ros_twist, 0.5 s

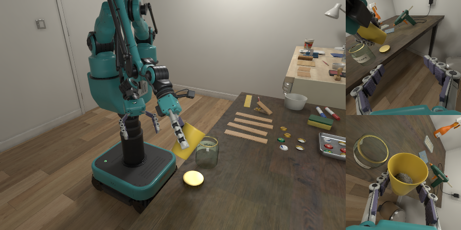R 662 -452 123, 64 -34 -69, 16 -82 55, 65. L 469 -434 88, 71 -57 -42, -62 -78 0, 106. Camera 903 -944 499, -45 77 -45, 86 51 0

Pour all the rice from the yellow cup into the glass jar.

right_twist: {linear: {x: 0.000, y: 0.000, z: 0.000}, angular: {x: 0.00, y: 0.00, z: 0.00}}
right_gripper: {position: 0.062}
left_twist: {linear: {x: 0.011, y: 0.015, z: -0.001}, angular: {x: 0.00, y: 0.00, z: 0.00}}
left_gripper: {position: 0.106}
